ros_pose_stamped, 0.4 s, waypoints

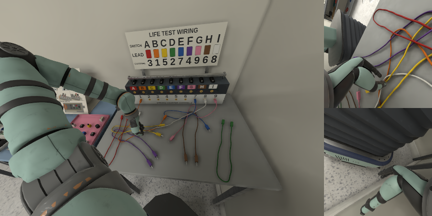R 57 -299 383, -21 -43 -88, 50 72 -47, 81, tips 13 -10 103, 18 89 104, 3 90 105. L 296 391 878, 48 4 -88, 69 60 41, 5, tips 12 -27 104, 13 -52 105, 6 -37 62. Base. Head 41 37. Camera 137 58 1347, 51 52 -68, 65 -76 -10
right_pose: {position: {x: 0.0568, y: -0.2992, z: 0.3827}, orientation: {x: -0.281, y: -0.928, z: 0.242, w: 0.040}}
right_gripper: {position: 0.0806}
right_thumb: {thumb_x: 0.0126, thumb_y: -0.0104, thumb_z: 0.1033}
right_index: {index_x: 0.0178, index_y: 0.0890, index_z: 0.1043}
right_middle: {middle_x: 0.0034, middle_y: 0.0897, middle_z: 0.1053}
left_pose: {position: {x: 0.2961, y: 0.3910, z: 0.8782}, orientation: {x: 0.428, y: 0.869, z: 0.128, w: 0.213}}
left_gripper: {position: 0.0046}
left_thumb: {thumb_x: 0.0123, thumb_y: -0.0270, thumb_z: 0.1042}
left_index: {index_x: 0.0130, index_y: -0.0519, index_z: 0.1050}
left_middle: {middle_x: 0.0055, middle_y: -0.0366, middle_z: 0.0623}
base: {forward: 0.0000, left: 0.0000, turn_left: 0.000}
head: {pan: 0.712, tilt: 0.640}

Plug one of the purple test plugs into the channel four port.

right_pose: {position: {x: 0.0568, y: -0.2990, z: 0.3829}, orientation: {x: -0.281, y: -0.928, z: 0.242, w: 0.040}}
right_thumb: {thumb_x: 0.0126, thumb_y: -0.0103, thumb_z: 0.1033}
right_middle: {middle_x: 0.0034, middle_y: 0.0896, middle_z: 0.1053}
left_pose: {position: {x: 0.2962, y: 0.3925, z: 0.8694}, orientation: {x: 0.432, y: 0.866, z: 0.131, w: 0.215}}
left_thumb: {thumb_x: 0.0121, thumb_y: -0.0265, thumb_z: 0.1042}
left_index: {index_x: 0.0129, index_y: -0.0522, index_z: 0.1050}
left_middle: {middle_x: 0.0055, middle_y: -0.0365, middle_z: 0.0615}
